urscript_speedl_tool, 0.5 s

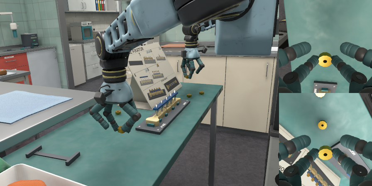R 243 268 1170, 0 100 0, 40 0 -92, 37, tips 19 -26 111, 19 26 111, -19 18 133, -19 -18 133. L -70 271 580, -1 100 0, -93 -1 36, 36, tips 19 26 110, 19 -26 110, -19 -18 133, -19 17 133. Base. Camera 1239, -2 29 96, 100 5 0

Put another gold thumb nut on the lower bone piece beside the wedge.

speedl(in_tool([-0.088, 0.038, 0.001, -0.01, 0.00, -1.99]), a=5) # right
rq_move(171) # right
set_thumb([0.000, 0.000, 0.000]) # right
set_index([0.000, 0.000, 0.000]) # right
set_middle([0.000, 0.000, 0.000]) # right
set_ring([0.000, 0.000, 0.000]) # right
speedl(in_tool([-0.133, 0.042, -0.002, 0.00, 0.00, -0.43]), a=5) # left
rq_move(173) # left
set_thumb([0.000, 0.000, 0.000]) # left
set_index([0.000, 0.000, 0.000]) # left
set_middle([0.000, 0.000, 0.000]) # left
set_ring([0.000, 0.000, 0.000]) # left
set_base([0.000, 0.000, 0.000])
